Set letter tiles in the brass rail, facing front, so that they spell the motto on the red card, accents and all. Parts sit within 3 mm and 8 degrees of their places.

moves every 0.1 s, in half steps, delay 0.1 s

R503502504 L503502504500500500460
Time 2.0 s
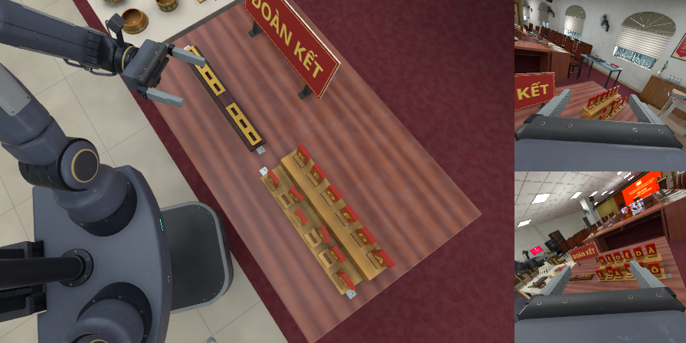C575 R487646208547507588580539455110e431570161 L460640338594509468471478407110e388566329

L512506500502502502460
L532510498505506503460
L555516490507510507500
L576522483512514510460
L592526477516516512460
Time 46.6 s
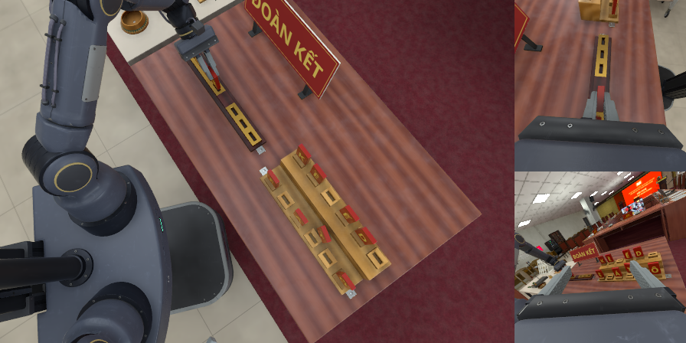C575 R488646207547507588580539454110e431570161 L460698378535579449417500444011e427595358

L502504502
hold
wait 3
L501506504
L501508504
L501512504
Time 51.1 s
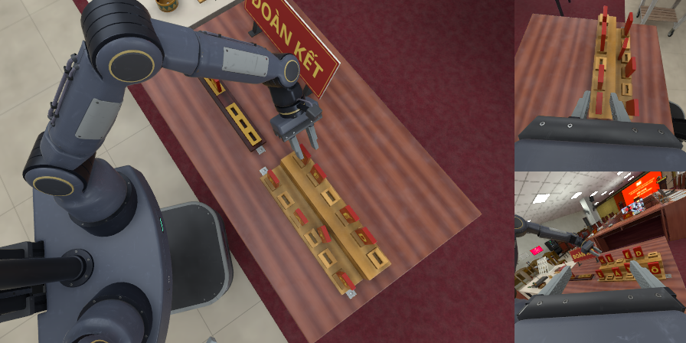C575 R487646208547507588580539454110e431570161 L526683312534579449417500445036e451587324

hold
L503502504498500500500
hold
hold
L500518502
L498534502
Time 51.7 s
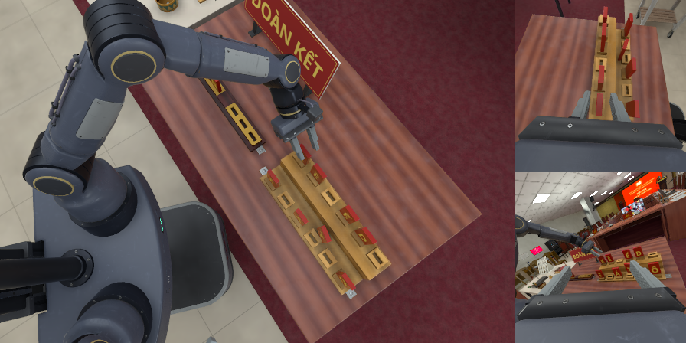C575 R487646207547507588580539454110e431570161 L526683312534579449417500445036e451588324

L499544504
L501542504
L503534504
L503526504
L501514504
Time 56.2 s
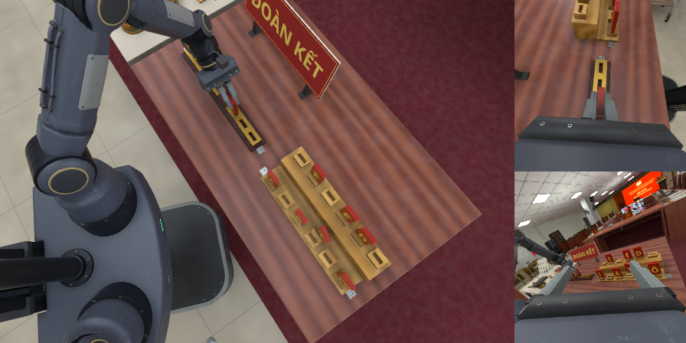C575 R487646207547507588580539454110e431570161 L475701356534579449417500444011e433591350

L502514502
L502514502
L502514502
L500514502
L501514504
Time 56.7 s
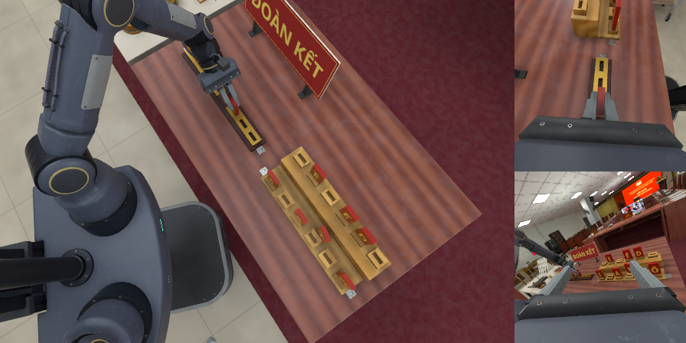C575 R487646207547507588580539454110e431570161 L475704356534579449417500444011e434593351

L501512504
L503510504500500500525
L502506502
hold
hold
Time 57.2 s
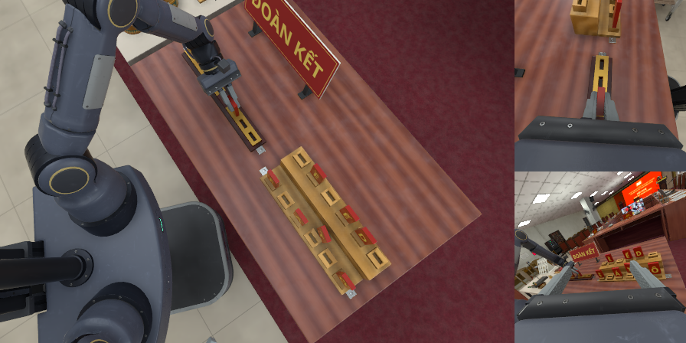C575 R487646207547507588580539454110e431570161 L475705356534579449417500444011e435594352

hold
hold
hold
hold
hold
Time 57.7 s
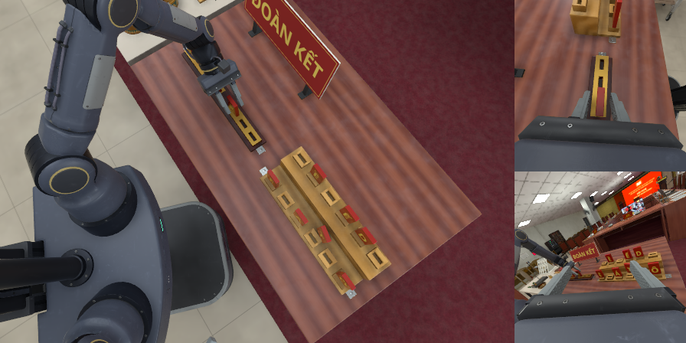C575 R487646207547507588580539454110e431570161 L475705356534579449417500444036e435594352

hold
L507488493
L518472481
L533454463
L547446449498500498500
L559446433
L569454428
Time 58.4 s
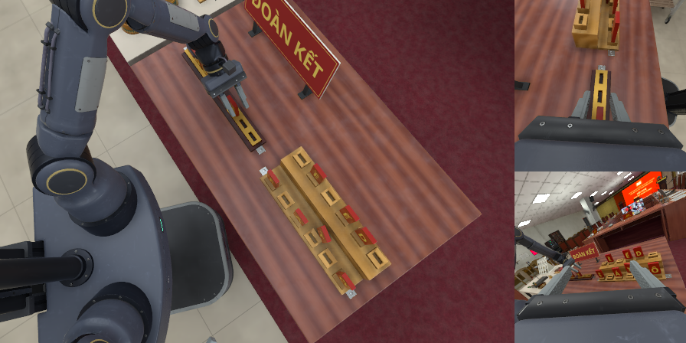C575 R487646207547507588580539454110e431570161 L481697348535578448417500444036e434587346

L576462421
L579470418
L581476418
L580480420
L581484418498500498500
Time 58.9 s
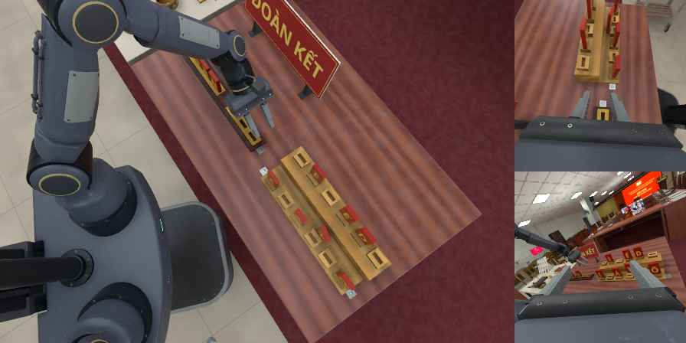C575 R488646207547507588580539454110e431570161 L502686326535578448417500444036e439582333

L583488416
L584490420
L583488418
L583490418e540508442
L581490418e540512438
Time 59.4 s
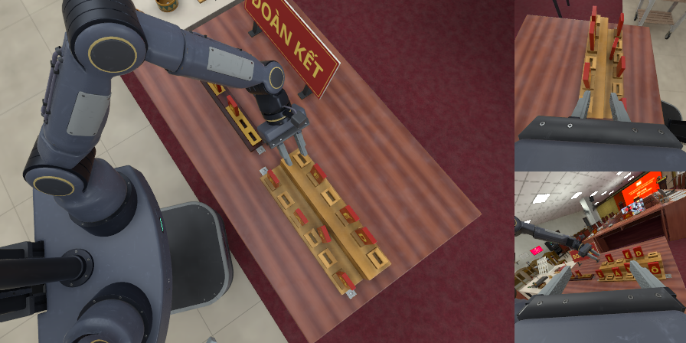C575 R488646207547507588580539454110e431570161 L523683304535578448417500444036e449584321

L582492420498500498500e540518440
L582492420
L581494418
L576498423
L569504432
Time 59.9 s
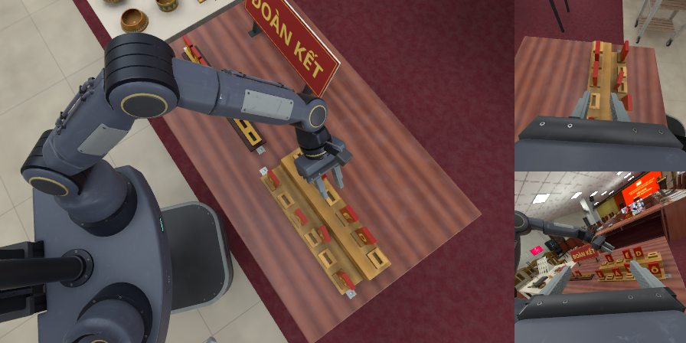C575 R487646207547507588580539454110e431569161 L543680282535577447417500445036e460592307

L557510446
L537516464498498498500
L523520479
L511516492
hold
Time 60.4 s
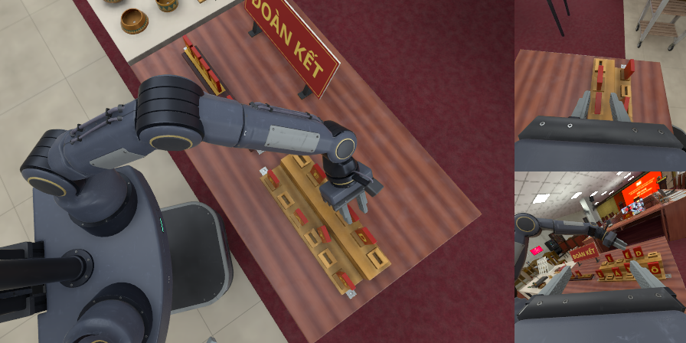C575 R487646207547507588580539454110e431569161 L553683271536577447417500444036e465599302

hold
hold
hold
L503516504
L503532504
L501542504
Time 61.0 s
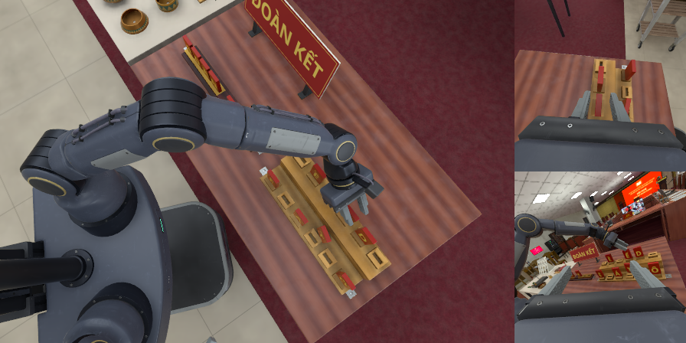C575 R487646207547507588580539454110e431569161 L554685271536576447417500444036e467601302

L501542504
L501534504
L501524504
L503514504
hold
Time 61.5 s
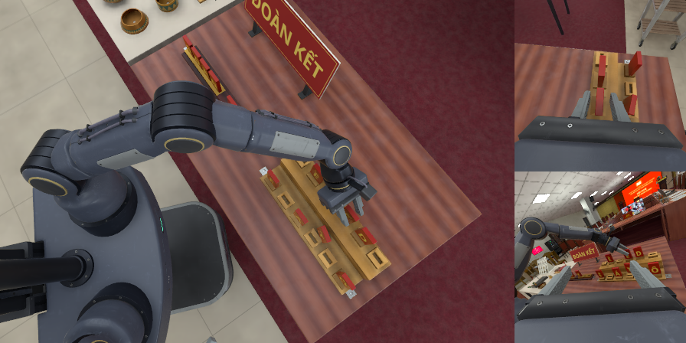C575 R487646207547507588580539454110e431569161 L553693271536576447417500444036e468604303

L502502502
L500502502500502500464
hold
L502502502
hold
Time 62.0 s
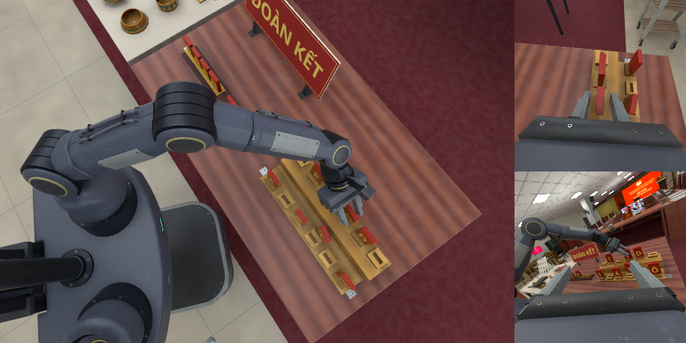C575 R487646207547507588580539454110e431569161 L553693271536576446417500445031e469605303

hold
hold
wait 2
L502486502
L500466502
L501440504
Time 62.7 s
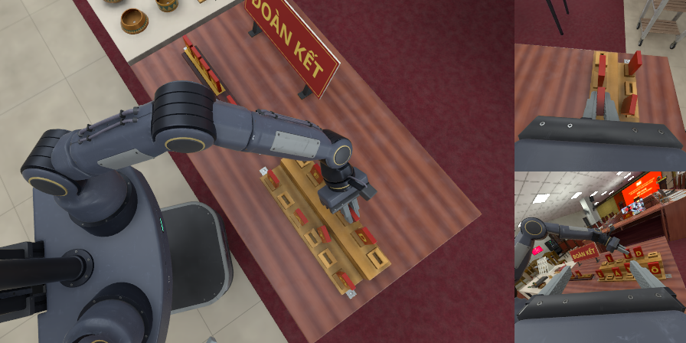C575 R488646207547507588580539454110e431569161 L553690271536576446417500445011e468603303

L495422509
L481414525
L462418544
L442442565
L432470576
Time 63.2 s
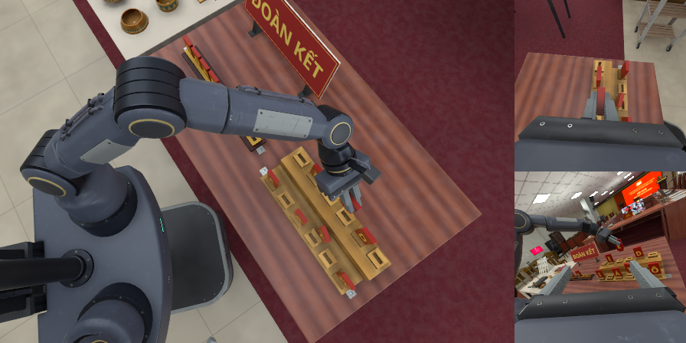C575 R487646207547507588580539455110e431569161 L548671277536576447417501444011e460592304

L427494583
L423508586
L423518584e453468537
L427524581
L427528581
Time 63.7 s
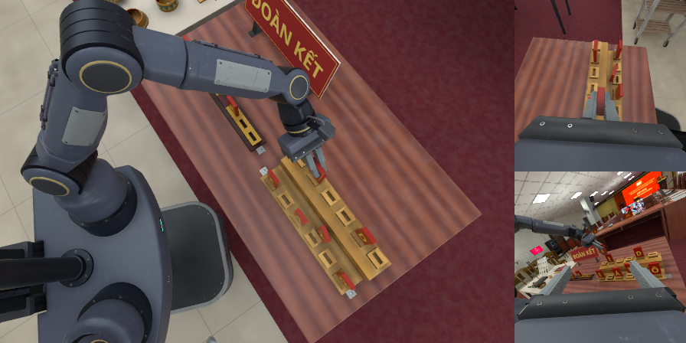C575 R487646207547507588580539455110e431570161 L526671300536576446417500444011e445580319

L427530581
L425530581
L425530583
L427530583
L425534583
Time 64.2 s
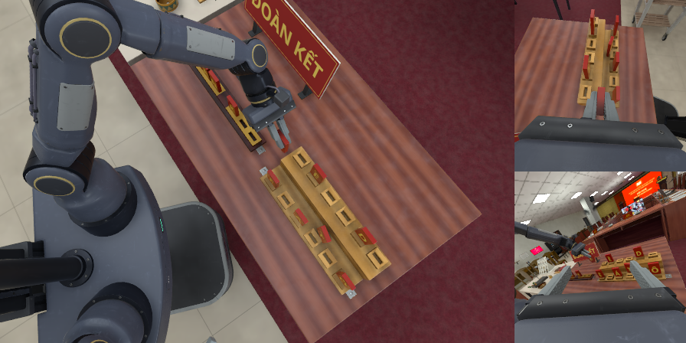C575 R487646207547507588580539455110e431570161 L506678320536576446417500444011e436579330

L428536579
L430540577
L434546574
L435554572
L450558558
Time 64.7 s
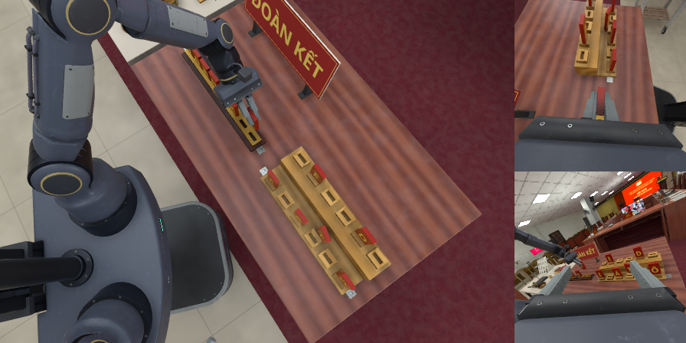C575 R487646207547507588580539454110e431570161 L488688339536576446417500445011e433583341

L463558542
L481550525
L494540513
L501526504
L502516502
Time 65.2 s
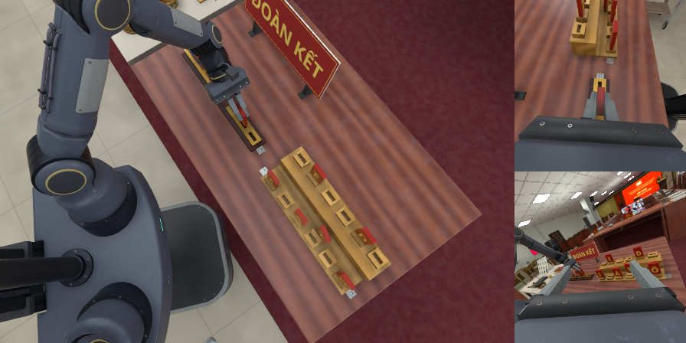C575 R488646207547507588580539454110e431570161 L483699345536576446417500445011e435589347

hold
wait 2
L501504504
L503506504
L502510502500498500500
L502512502
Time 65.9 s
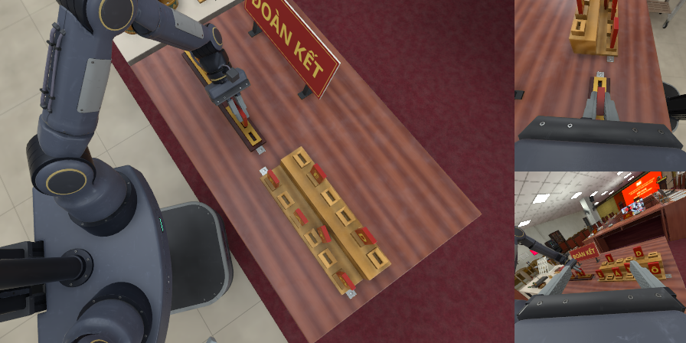C575 R487646207547507588580539454110e431570161 L483700345536576446417500445011e436590347

L500514502
L503514504
L503514504
L503514504
L500514502
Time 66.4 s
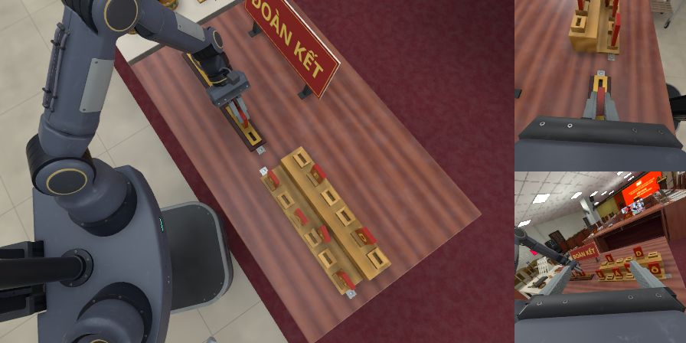C575 R487646207547507588580539454110e431570161 L483703345536576446417500444011e437592349

L500514502
L500510502500500500525
L503506504
hold
hold
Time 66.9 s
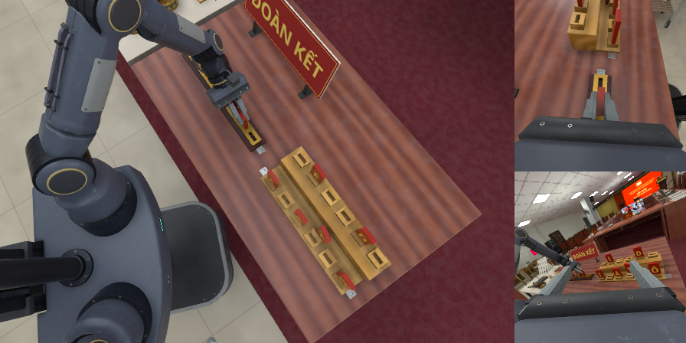C575 R487646207547507588580539454110e431570161 L483705345536576447417500444017e438593349

hold
hold
hold
hold
hold
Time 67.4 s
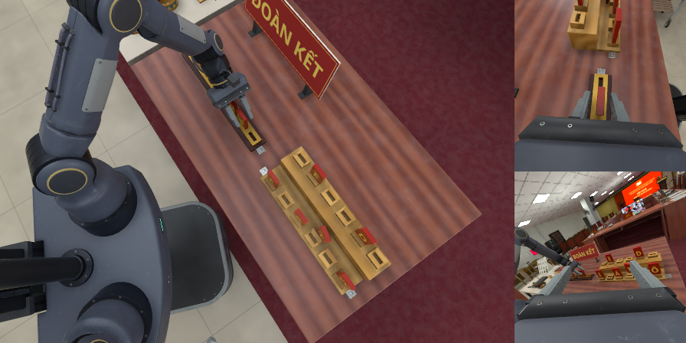C575 R487646207547507588580539454110e431570161 L483705345536576447417500444036e437593349

L509492491500502500500
L519480475500504500500e502474471
L532470453500506502500
L544468437500506502500
L554470424500506500500
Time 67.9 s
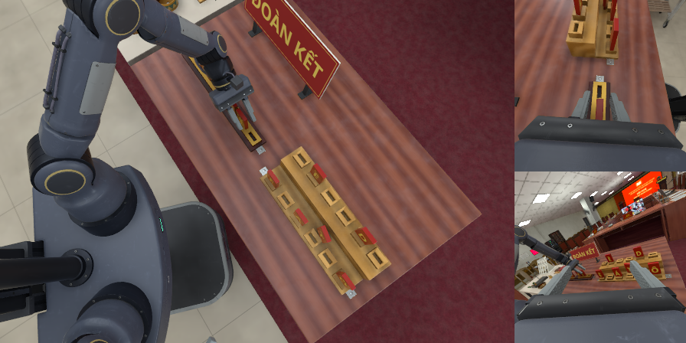C575 R487646207547507588580539454110e431570161 L487701338534577446416500446036e439589343

L559474415500506500500
L562480410500508500500
L562484408500508500500
L562488410500506500500
L562490410498506500500
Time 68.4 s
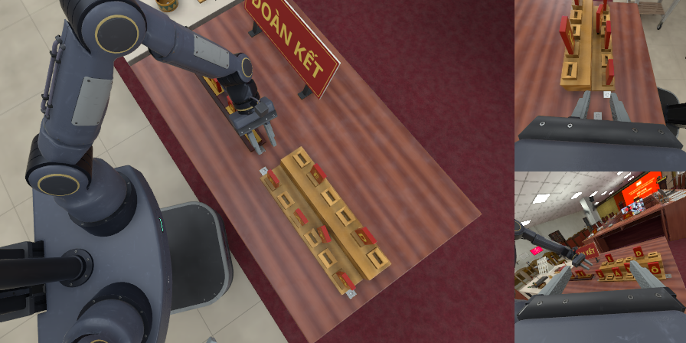C575 R488646207547507588580539454110e431570161 L502694315531577444412500452036e445585332

L564494406498508500500
L564494406500508500500
L564496406500506500500
L562496410500506500500
L564498408500506500500
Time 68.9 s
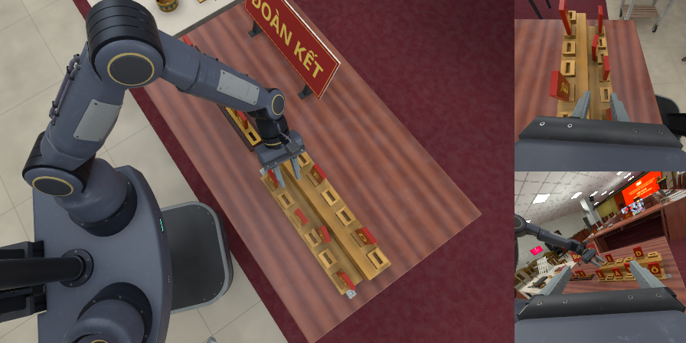C575 R487646207547507588580539454110e431570161 L518692291527577442410500457036e454588319

L564498408500508500500
L562502408500508500500
L557504415500506500500e533526431
L550510426500506500500
L540514442500506498500
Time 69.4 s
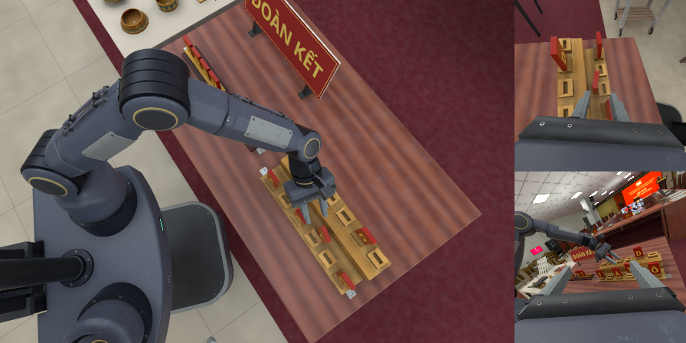C575 R488646207547507588580539454110e431569161 L533692267523578441407499463036e463596303

L529518462500506498500
L517520479498506500500
L507514493500506500500
L504508499500504500500
hold
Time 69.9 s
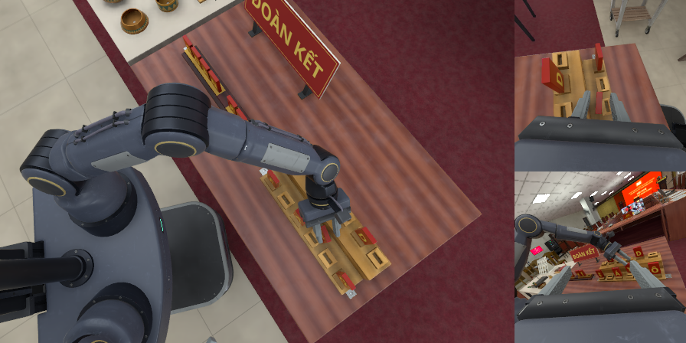C575 R488646208547507588580539454110e431569161 L538696259519578440405500469036e467601300

hold
hold
L500514502
L499526504
L499534504500498500500
L501532506
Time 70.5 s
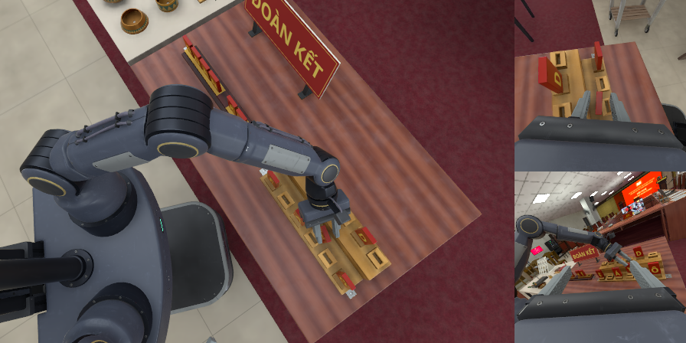C575 R487646207547507588580539454110e431569161 L538699260519578440405500469036e468603300

L503526504500498500500
L503520504
hold
hold
hold
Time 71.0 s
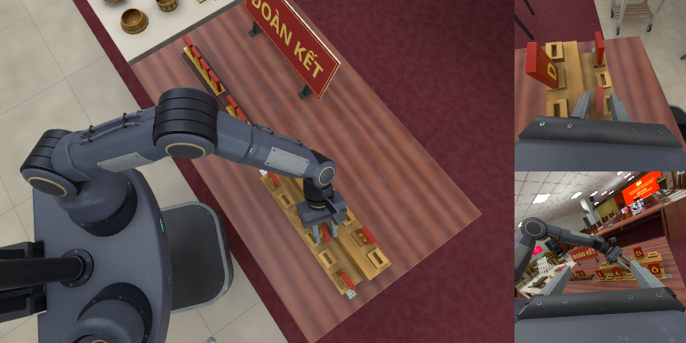C575 R487646207547507588580539454110e431569161 L538703260520578440405500468036e469605301

L502502502500500500464
hold
hold
hold
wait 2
L500502502
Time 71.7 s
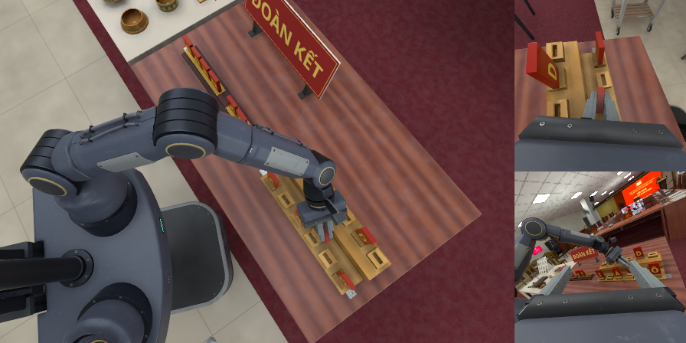C575 R487646207547507588580539454110e431569161 L538703260520578440405500468011e469605301

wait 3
L500486502
L500466502
L501442504
L497426508
L486414526
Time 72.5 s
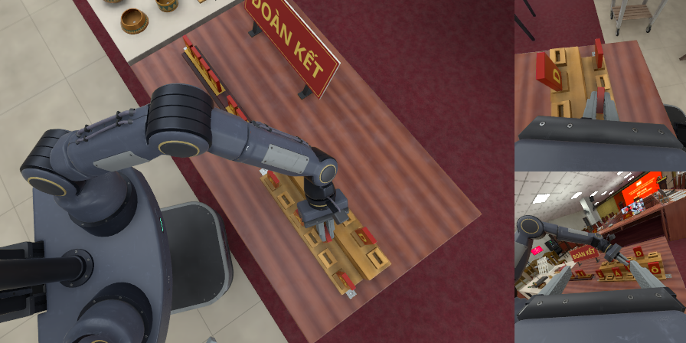C575 R487646207547507588580539454110e431569161 L538695260520578440405500468011e465599300

L472414544
L459434566498498500500
L451456582498496500500
L446478590500492502500e448452536
L442490593500490502500e448458534
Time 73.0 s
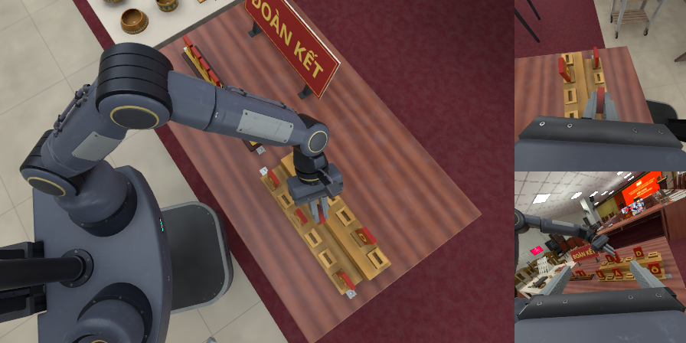C575 R487646208547507588580539455110e431569161 L528677274522577440406500466011e453584310

L441502597500488500500
L441510599500488500500
L443516597500488502500
L443518595500488502500
L444520593500488500500
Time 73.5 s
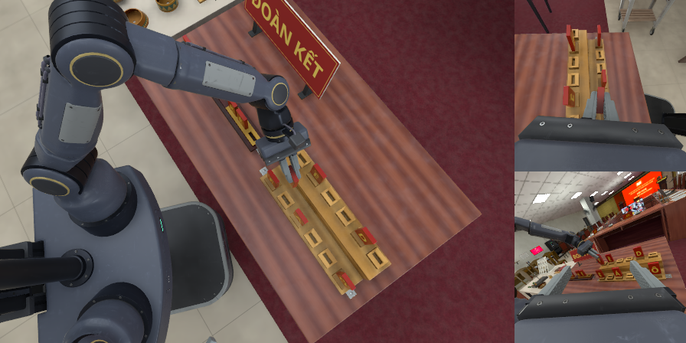C575 R487646208547507588580539455110e431570161 L512678299528577443411500455011e442578322

L444520593500488500500
L442524593500488500500
L442528593500490502500
L446536588500492502500
L451544582500494500500
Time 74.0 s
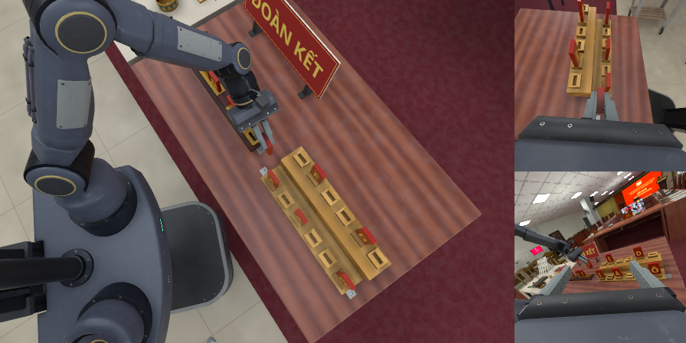C575 R487646208547507588580539454110e431570161 L497684322534577446415500447011e435579332

L461550566500496500500
L471554551
L486548528
L496540515
L501526506e510506499
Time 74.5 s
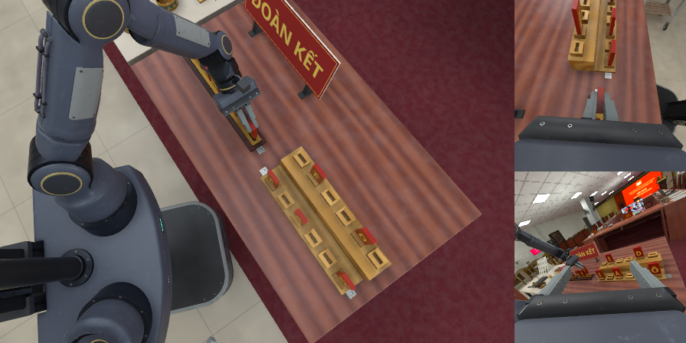C575 R487646208547507588580539454110e431570161 L489695335535577447417500445011e438586340

L501514504
L502504502
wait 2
L502506502
L504508499
L504512499
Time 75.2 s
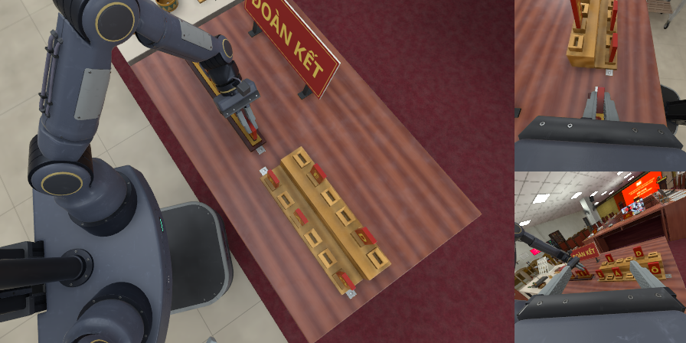C575 R487646207547507588580539454110e431570161 L489698335535578447417500445011e439587340

L502512502
L501514504
L503514504
L502514502
L502514502
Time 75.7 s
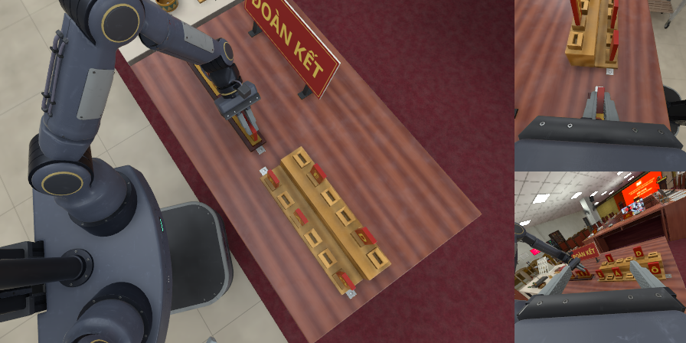C575 R487646208547507588580539454110e431570161 L489701335535578447417500445011e441589341

L500514502
L500514502
L500510502498500500525
L502506502
hold
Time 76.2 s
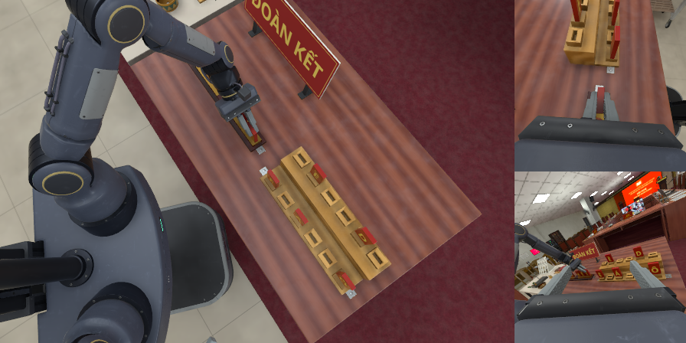C575 R487646207547507588580539454110e431570161 L489703335535577447417500444011e441590342

hold
hold
hold
L501502504
hold
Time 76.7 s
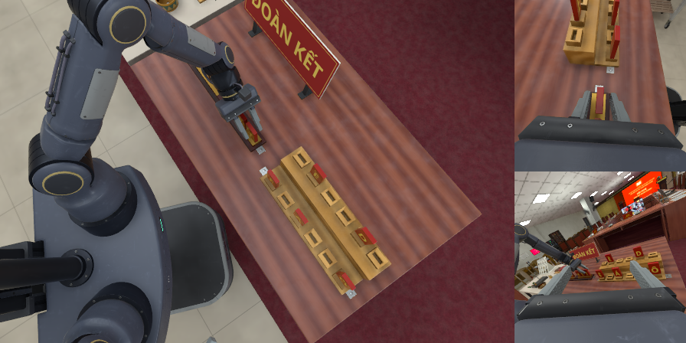C575 R487646207547507588580539454110e431570161 L489703334535577447417500444036e441590342

hold
hold
L501484504
L497464508
L494440513
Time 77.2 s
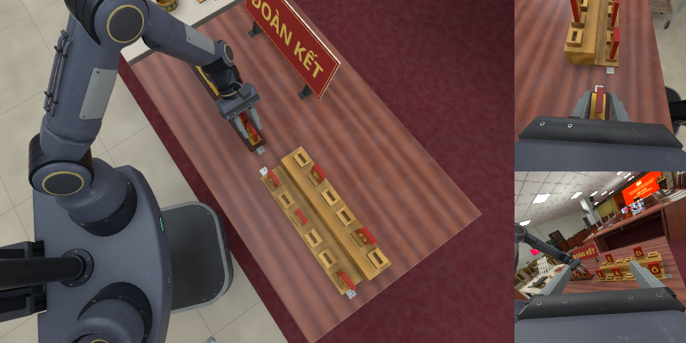C575 R488646208547507588580539454110e431570161 L489701335535577447417500445036e441590342

L488426512
L470414502
L450414491
L436430479
L429442472
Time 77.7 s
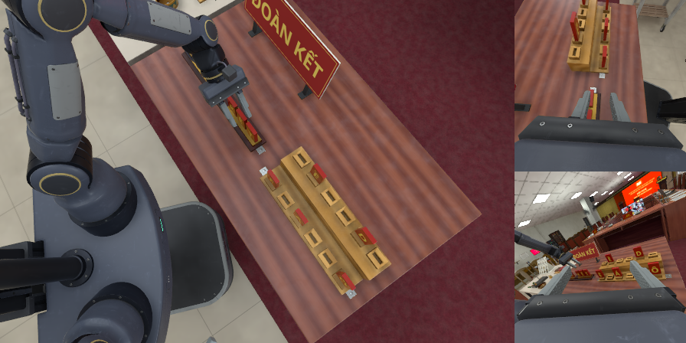C575 R487646207547507588580539455110e431570161 L481680335536577447417500444036e427576336

L433456471
L446466477
L461476483
L474484489
L489494495
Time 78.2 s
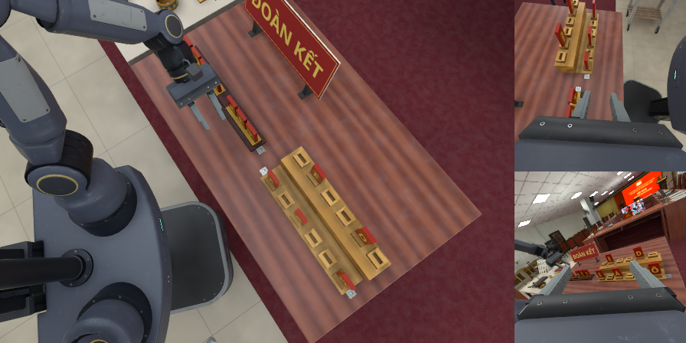C575 R487646207547507588580539455110e431570161 L466670328536577447417500444036e405566329

hold
hold
hold
hold
hold
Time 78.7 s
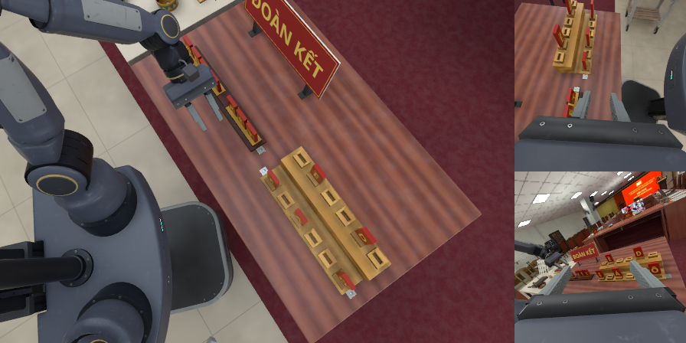C575 R488646207547507588580539454110e431570161 L465669327535577447417500444036e405566329

hold
hold
hold
hold
hold
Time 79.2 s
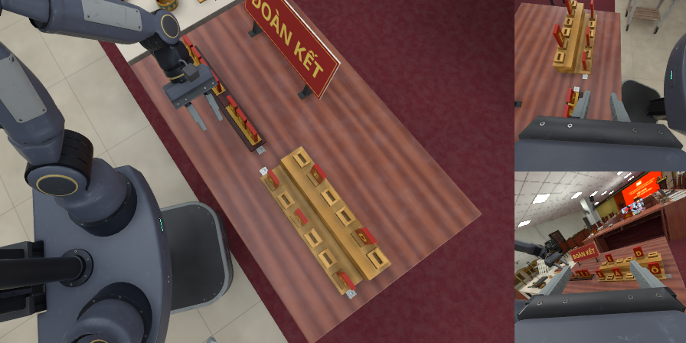C575 R487646207547507588580539454110e431570161 L465669327535577447417500444036e405566329

done
